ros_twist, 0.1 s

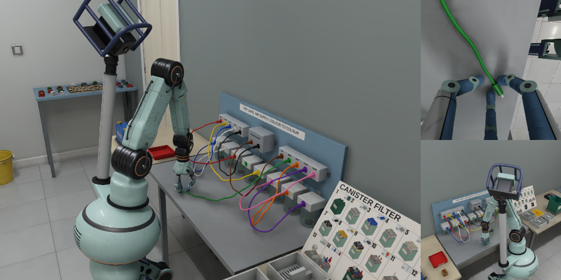R 237 132 18, -4 -1 -100, -87 49 3, 27, tips 0 -22 147, 18 11 147, -19 11 146. Base. Camera -397 -1257 871, 46 81 -37, 87 -49 0

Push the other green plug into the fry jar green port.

twist: {linear: {x: 0.000, y: 0.001, z: -0.028}, angular: {x: 0.00, y: 0.00, z: 0.00}}
gripper: {position: 0.028}
thumb: {thumb_x: 0.000, thumb_y: 0.000, thumb_z: 0.000}
index: {index_x: 0.000, index_y: 0.000, index_z: 0.000}
middle: {middle_x: 0.000, middle_y: 0.000, middle_z: 0.000}
cmd_vel: {linear: {x: 0.000, y: 0.000}, angular: {z: 0.00}}
